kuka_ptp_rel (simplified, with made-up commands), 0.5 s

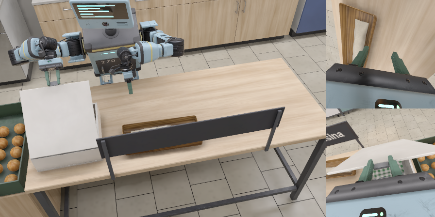R joints 146 67 -76 119 76 -86 52, 526 -326 376, 79 0 -62, 0 -100 0, 40. L joints 138 22 -85 102 94 -96 -9, 499 55 228, 26 1 -97, -97 -2 -26, 62. Torso joints 366. Base. Camera 1814 22 1386, -69 11 -71, 20 98 -3

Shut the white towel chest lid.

R: PTP_REL {A1 -1.74, A2 3.34, A3 0.31, A4 5.70, A5 3.29, A6 -2.25, A7 2.59}
R: GRIP(33.9)
